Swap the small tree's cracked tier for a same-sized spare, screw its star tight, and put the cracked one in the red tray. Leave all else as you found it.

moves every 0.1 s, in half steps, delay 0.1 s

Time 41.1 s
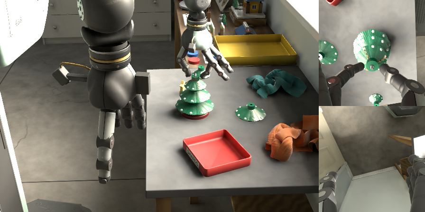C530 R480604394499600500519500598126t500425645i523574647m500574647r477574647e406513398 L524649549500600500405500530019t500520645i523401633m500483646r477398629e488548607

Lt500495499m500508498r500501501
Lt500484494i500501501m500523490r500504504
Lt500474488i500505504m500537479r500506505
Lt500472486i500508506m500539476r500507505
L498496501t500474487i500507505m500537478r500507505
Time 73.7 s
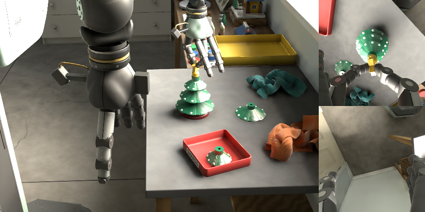C530 R480604394499600500519500598126t500425645i523574647m500574647r477574647e406513398 L525638549501600500459500591004t500512643i523411640m500491645r477413641e484536605

L499508503501614502500i500505503e504506495
L499508503500614500500i500505503r500504502e504506495
L499508503500614500500e502502495
L499508503502614499500e504508495
L498508501502614499500t500475486i500501500r500502501
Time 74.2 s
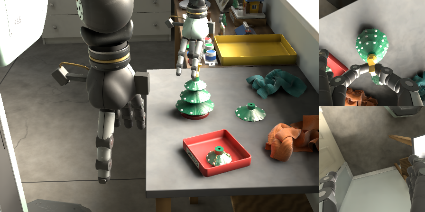C530 R480604394499600500519500598126t500425645i523574647m500574647r477574647e406514398 L524638549501600500568500573004t500512643i523418644m500490645r477419644e484536605

L499508503500614500500e505508497
L499508503500616500500e504506495
L499508503502614499500i500502501e504506495
L498508501502612499500e504506495
L498508501500614500500e503504494
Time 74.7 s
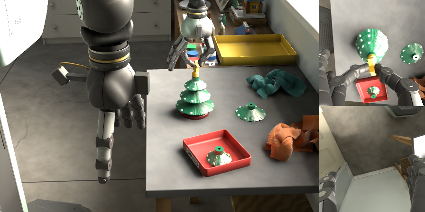C530 R480604394499600500519500598126t500425645i523574647m500574647r477574647e406513398 L524638549501600500599499486004t500512643i523420644m500490645r477421645e485536604

L499508503500614500500e503508498
L498508501500616500500
L498508501500614500500e503508498
L498508501500616500500e503504496
L498508501500614500500e503508498
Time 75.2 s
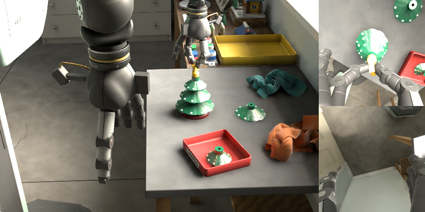C530 R480604394499600500519500598126t500425645i523574647m500574647r477574647e406514398 L525638549500600500526500404004t500512643i523421645m500490645r477421645e484536604

L498508501500614500500e503506498
L498508501500614500500e503506498
L498508501500614500500e503506498
L498508501500614500500
L498508501500606500500
